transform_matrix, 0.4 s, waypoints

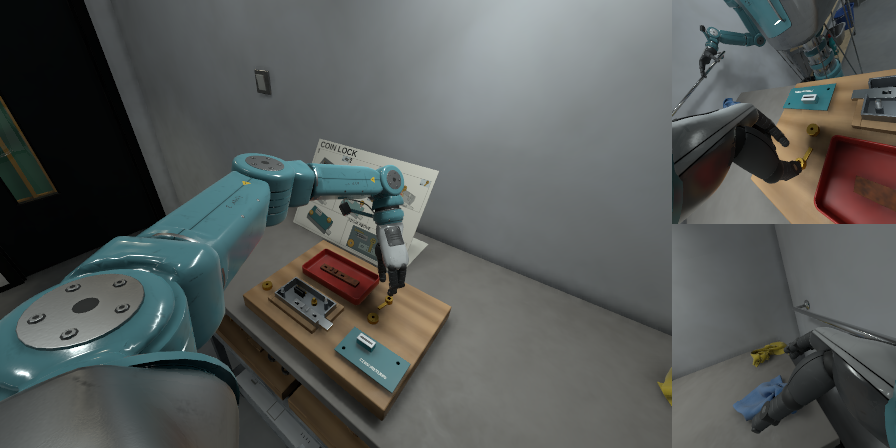R 425 -269 226, 36 77 -53, 92 -38 6, 96, tips 15 -12 123, 21 106 124, 4 106 125. L 485 385 100, -1 0 -100, 34 94 0, 16, tips 15 -25 124, 15 -68 125, 6 -43 74. Base. Head 55 34. Camera 124 72 569, 48 68 -55, 82 -58 0
right matrix: 0.152 0.922 0.357 0.425 0.510 -0.383 0.771 -0.269 0.847 0.064 -0.528 0.226; gripper: 0.096; thumb: 0.015 -0.012 0.123; index: 0.021 0.106 0.124; middle: 0.004 0.106 0.125
left matrix: -0.942 0.337 -0.006 0.485 0.337 0.942 0.004 0.385 0.007 0.002 -1.000 0.100; gripper: 0.016; thumb: 0.015 -0.025 0.124; index: 0.015 -0.068 0.125; middle: 0.006 -0.043 0.074
base: 0.000 0.000 0.000
head: 0.953 0.588

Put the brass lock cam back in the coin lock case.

left matrix: -0.978 0.209 0.000 0.493 0.209 0.978 -0.004 0.382 -0.001 -0.003 -1.000 0.081; thumb: 0.015 -0.025 0.125; index: 0.014 -0.069 0.126
head: 0.952 0.588
